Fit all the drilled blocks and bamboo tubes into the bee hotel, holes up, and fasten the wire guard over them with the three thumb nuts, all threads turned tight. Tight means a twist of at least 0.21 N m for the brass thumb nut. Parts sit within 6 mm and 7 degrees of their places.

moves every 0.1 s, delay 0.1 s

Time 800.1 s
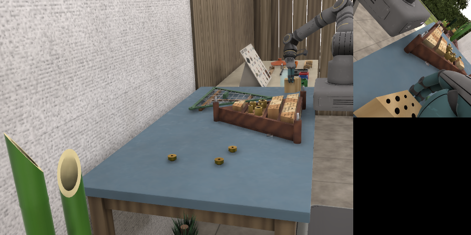C517 R640597724500600500464500407037t513513604i520563605m505563605e694515699

R443467451500515500500
R438475446499517500500
R436481443499517500500
R435485441499518500500
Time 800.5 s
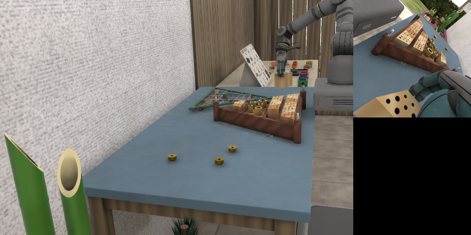C517 R624587710500600501451501413037t513513605i520563605m505563605e690506693

R435488440499518500500
R436491438500519501500
R437492437500519501500
R439494435500520501500
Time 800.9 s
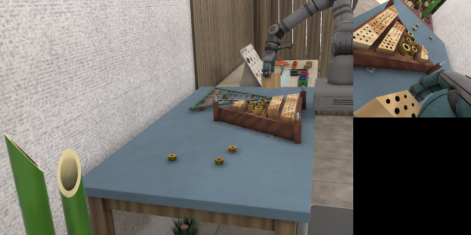C517 R604584691501600500435501424037t513513605i520563605m505563605e682499688

R441495434499521501500
R443495431499522501500
R447495429500523501500
R452495425500525501500
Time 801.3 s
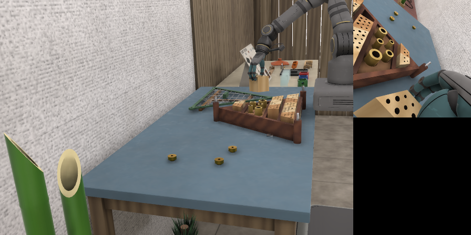C517 R586582671501600500420501440037t513513605i520563605m505563605e672494682

R458496424500526501500
R468496429500524501500
R477495438500522501500
R484494445500520502500
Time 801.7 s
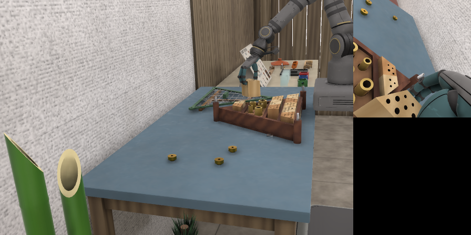C517 R573582647502600500406502465037t513513605i520563605m505563605e659488663

R490494450500518502500e494493455
R496494452499517502500e500495460
R501495453499517501500e503497465
R504495454499517501500
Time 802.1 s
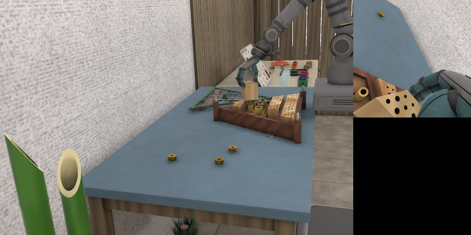C517 R571581634501600501402501481037t513513605i520563605m505563605e657486652

R508495451499519500500
R514494445499522501500
R521494438500525501500
R528495433500528502500
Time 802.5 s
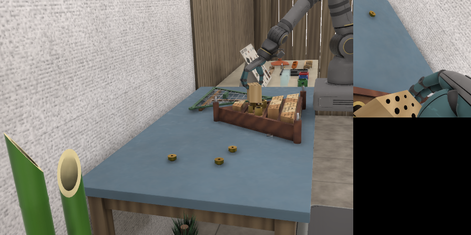C517 R574580618502600500400502501037t513513605i520563605m505563605e659486643

R533497433500528502500
R530502443500524502500
R525507458500518501500
R515508475
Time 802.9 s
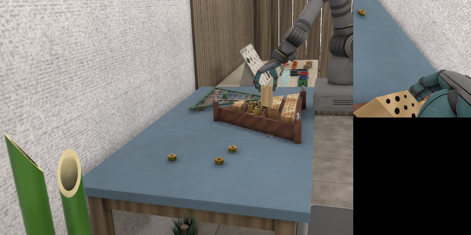C517 R583579599500600500404500528037t513513605i520563605m505563605e658486637

R508505488
hold
hold
hold
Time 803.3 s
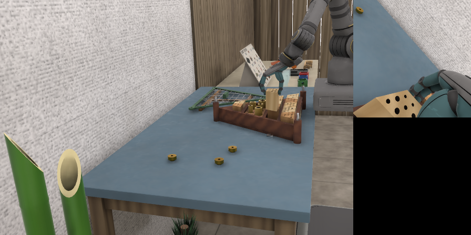C517 R586581594500600500406500534037t513513605i520563605m505563605e655488634

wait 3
R500499502
hold
hold
Rt503523494i499490498
hold
hold
R499500502
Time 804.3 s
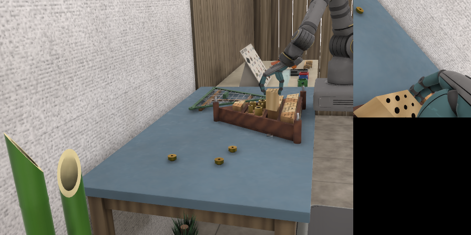C517 R586581594500600500406500534037t514513604i520563605m505563605e655488634

R499501502501500499500
R498503502502500499500t501522495
R498504501
R499505501
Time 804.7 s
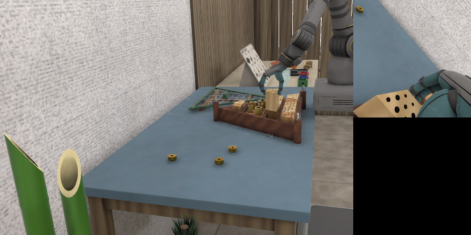C517 R586582594500600501406500534037t514513604i520563605m505563605e655488633

R499506501
R500507501
R500507501
R500507501t500523495
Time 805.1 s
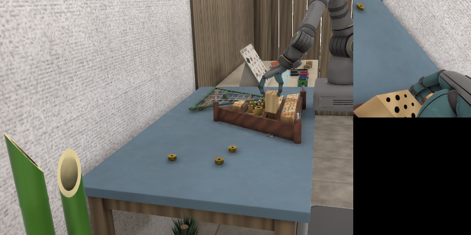C517 R585584594501600502406500534037t514513604i520563605m505563605e653489633

R500507501
R500507501
R500507501
R500507501
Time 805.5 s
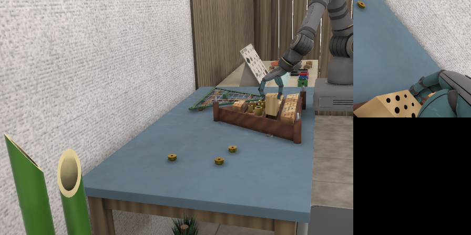C517 R585586594501600502406500534037t514513604i520563605m505563605e652489632

R500507501
R500507501
R500507501
R500507502
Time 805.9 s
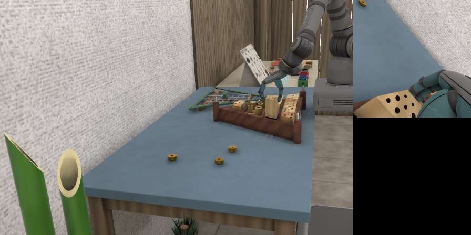C517 R585589594501600502406500534037t513513604i520563605m505563605e651490631

R500507502
R500507502
R500507501
R500507501
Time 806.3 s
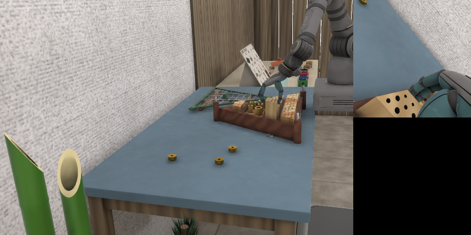C517 R585591594501600502406500534037t513513604i520563605m505563605e650491630

R500507501
R500507501
R500507501
R500507501
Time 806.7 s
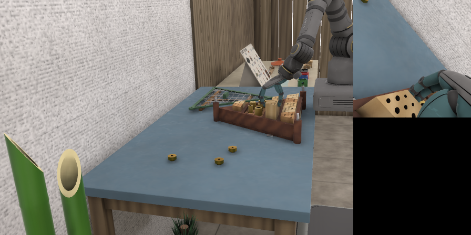C517 R585593594501600502406500534037t513513604i520563605m505563605e648492629

R500507501
R500507501m499487496
R500507501
R500507501
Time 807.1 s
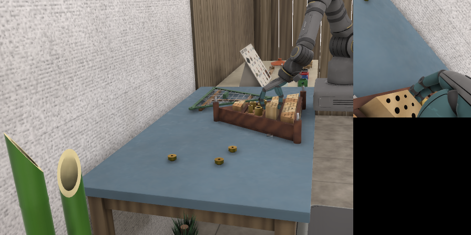C517 R585596594501600502406500534037t513513604i520563605m505563605e647492628

R500506501
R500507501
R500507502
R500507502
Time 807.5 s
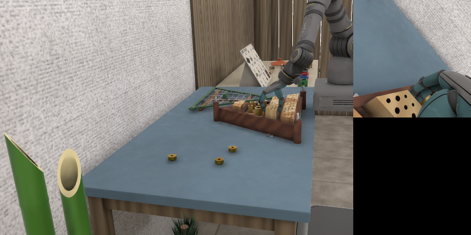C517 R585598594501600502406500534037t513513604i520563605m505563605e646493627

R500507501
R500507501
R500507501
R500506501
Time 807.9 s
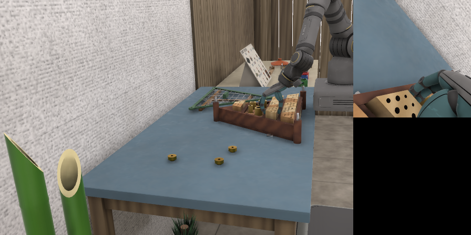C517 R585601594501600502406500534037t513513604i520563605m505563605e645494626

R500504501
hold
hold
Rt500522496i499491499m500488496
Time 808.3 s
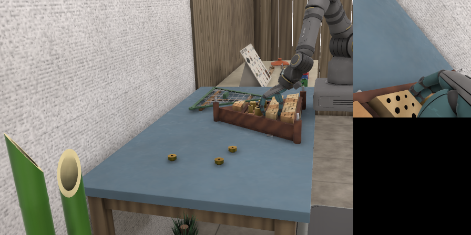C517 R585602594501600502406500534037t513513604i520563605m505563605e644495626

R499500502t500511499i500496500m500494499
R499499502t501500500i500501500m500500501
R499498502t500499500m500501500
R500496502t500499500i500502500m500502500
R499487503t500499500i500502500m500502500
R498476508500502500500
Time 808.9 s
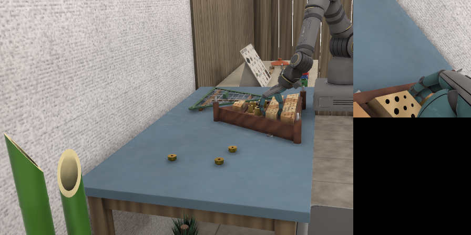C517 R585601595501600502406500534042t513510605i520565605m505565605e644495626

R494471526500509500500t500494500i500507500m500507500
R489471547500518500500t500489500i500512500m500512500
R485478567500525500500t499485500i500516500m500517500
R482486578499528500500t499489500i500512500
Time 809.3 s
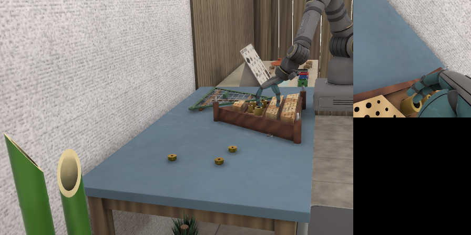C517 R583593603501600502410500543058t513503605i520574606m505573606e648491630

R482493583499529500500
R481497585500530500500
R481499586500530500500t500501500m501501500
R481500586500530500500
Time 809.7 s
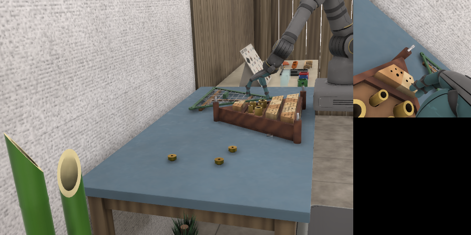C517 R578591627501600501427500569076t512494605i520583605m505583606e649490636

R481500586500530501500
R481499586500530501500
R482500586501530501500
R482499586501530500500
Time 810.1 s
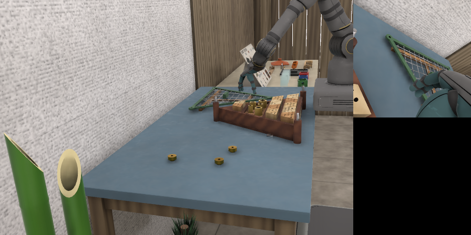C517 R572591653501600500453500588075t512495605i520583605m506583606e645491640

R481500585500530500500
R481500585500530500500
R481501585500530501500
R481502586501529501500
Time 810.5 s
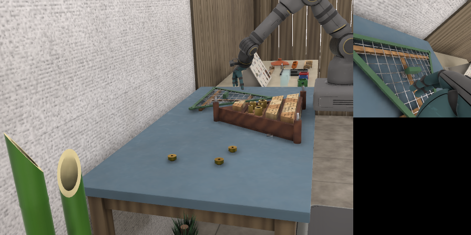C517 R565591682501600500487501599075t512495605i520583605m506583606e634498648

R482504585501529501500
R482508585501529501500
R482515581500529501500
R483522575500526501500
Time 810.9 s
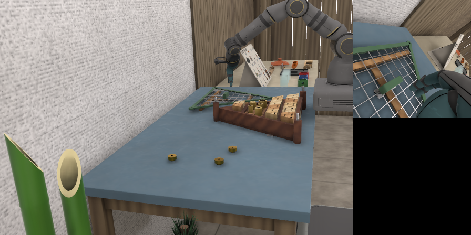C517 R560593705501600500514500599075t512495605i520583605m506583606e626506655

R488529557500519501500
R493531537
R496523518
R498513508
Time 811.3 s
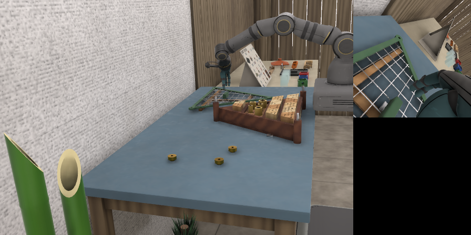C517 R557601722501600499534500594075t512495605i520583605m506583606e617524665

hold
hold
hold
hold
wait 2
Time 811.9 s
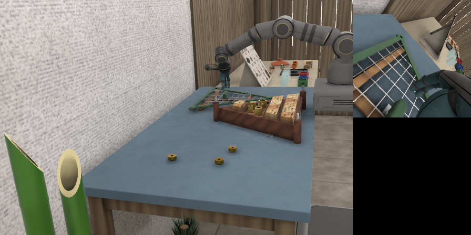C517 R556603723500600500534500594075t512495605i520583605m506583606e616528666

R501499499
hold
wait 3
R500507500
R500514499
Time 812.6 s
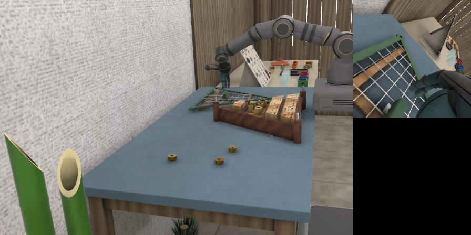C517 R556603723500600500534500594075t512495605i520583605m506583606e616527666

R500521499
R500522500
R500516500
hold
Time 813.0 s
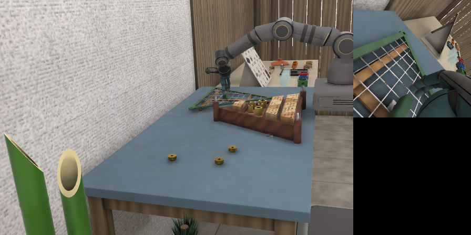C517 R556608723500600500534500594075t512495605i520583605m506583606e615530666

hold
hold
hold
Rt500504500i500496500m500496500
hold
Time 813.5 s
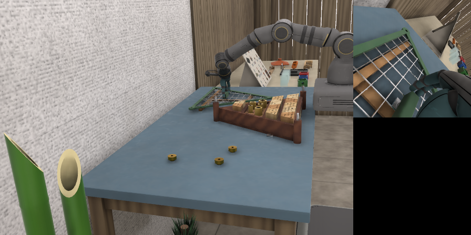C517 R556611723500600500534500594075t512495605i520583605m506583606e615531666

Rt500504500i500496500
Rt500503500i500496500m500496500
Rt500504500i500496500m500496500
Ri500496500m500496500
Rt500503500i500501500m500496500
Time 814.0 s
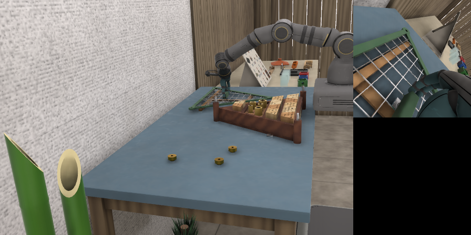C517 R556611723500600500534500594063t513502605i520577606m506577606e615531666

R500500500t500499500i500501500m500500499
Rt500508500i500496500m500496499
Rt501517500i499491500m500492499
Rt501523499i499488500m500489499
hold
R501495501t501522498i499488500m499488499
R501486501
R501471500
R501454498
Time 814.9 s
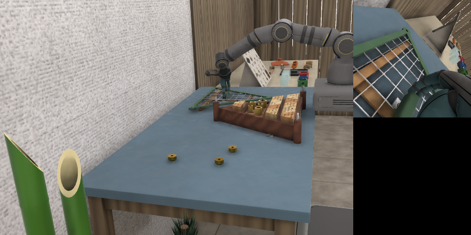C517 R556610723500600500534500594058t513504605i520575605m505575605e615531666

R502446495501495500500
R503446491501485500500
R505453487500475500500e527446490
R507461482500466500500e534444490
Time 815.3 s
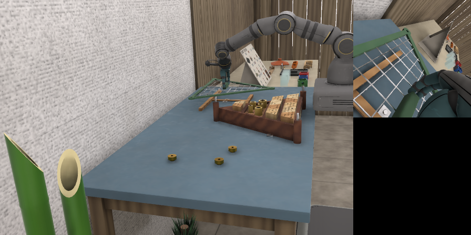C517 R557596722500600500530500595058t513504605i520575605m505575605e618521664

R509468478500461500500
R510474474500459500500
R511480471500458500500
R511484469500458499500
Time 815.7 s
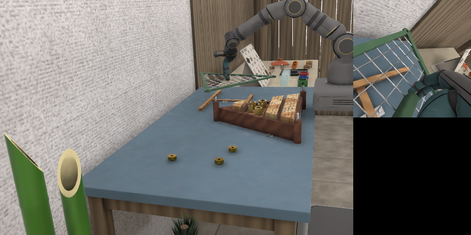C517 R559585716500600500493499600058t513504605i520575605m505575605e629505661

R512489467500458499500
R512492466500459499500
R512495466500459500500
R512497466500459500500
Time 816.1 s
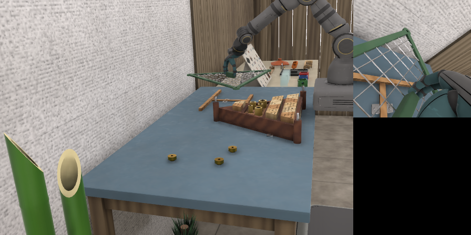C517 R562581706500600501450500587058t513504605i520575605m505575605e640495659

R512499465499458500500
R512500465499458500500
R512500466500458500500
R512500467500459500500t499522498i500488500
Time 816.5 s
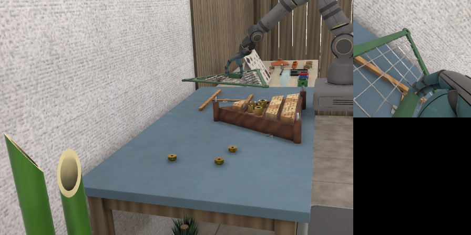C517 R566581695500600500418500557058t513504605i520575605m505575605e650490660

R512499467500459500500
R511499466499458500500
R511498466499458500500e530515551
R511496466499458501500e528521553
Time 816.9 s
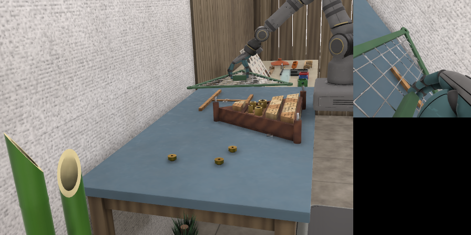C517 R570582684501600501401501517058t511504605i520575605m505575605e658490668

R511495466499458501500
R510494467499458501500
R510496467499458500500t502522498m500488498
R511497467498458500500
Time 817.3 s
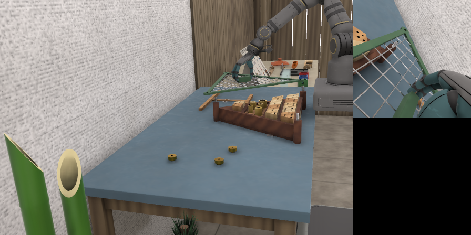C517 R573582674500600502404501472058t511504605i520575605m505575605e666496683

R511498466498458500500
R512499466499458500500
R512499466499458500500
R512499466500458500500
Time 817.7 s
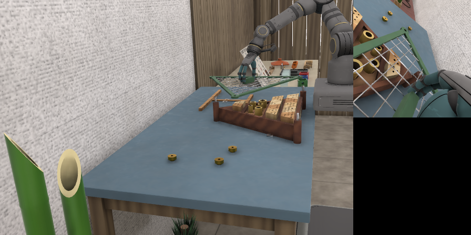C517 R577581663500600501425500434058t511504605i520575606m506575605e666506695

R513499462500463500500
R515499454500471500500t503523498i499489500
R519499446500481499500
R522499438
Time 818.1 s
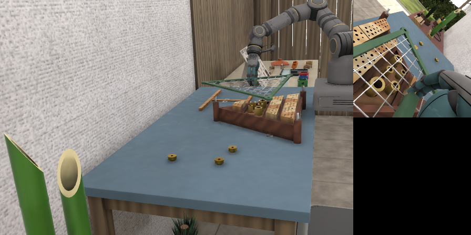C517 R580581652499600501458500409058t511504605i520575606m506575605e661513699

R523500435
R523502435
R520505442
R517508454499500500500
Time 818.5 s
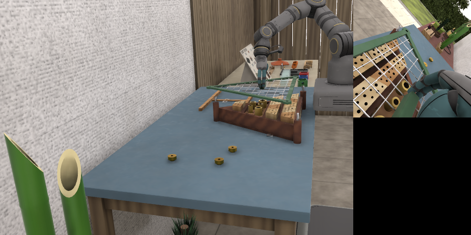C517 R588581630500600501466501406058t513504605i520575606m505575605e656507693

R511509469
R507506484
hold
hold
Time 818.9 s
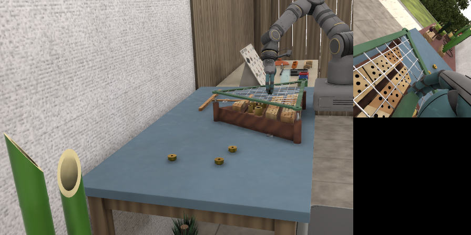C517 R591584620500600501466501406058t513504605i520575606m505575605e654505690

hold
hold
R498502501499499500500
R497504501499499499500
